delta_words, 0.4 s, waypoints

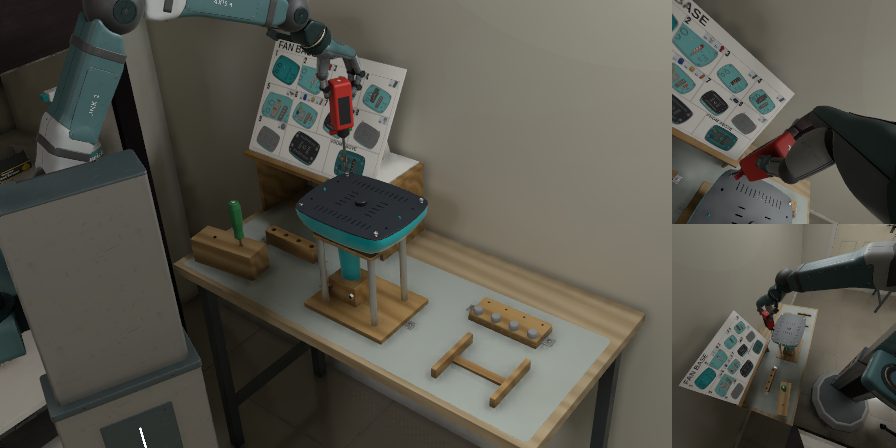R -42 706 1611, 2 100 -3, 77 0 63, 31, tips 34 25 123, 19 74 125, 3 69 125. Base. Camera 1194, -4 54 84, 100 7 0

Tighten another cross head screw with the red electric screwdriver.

R right 3 down 1 away 2 tipaway 0 close 15t493528490i501480495m500491497 B500500500
